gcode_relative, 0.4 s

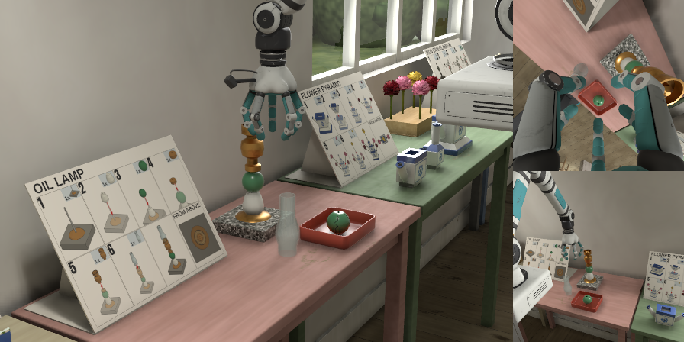R 590 50 273, 1 0 -100, -8 -100 0, 72, tips 0 -44 146, 42 -14 147, 26 35 147, -26 35 147, -42 -14 146. Camera -245 1483 687, 50 -81 -29, -85 -52 -1

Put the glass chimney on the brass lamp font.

G91 G1 X-48.4 Y31.3 Z-63.7 A0.0 B0.0 C3.2 S72.2
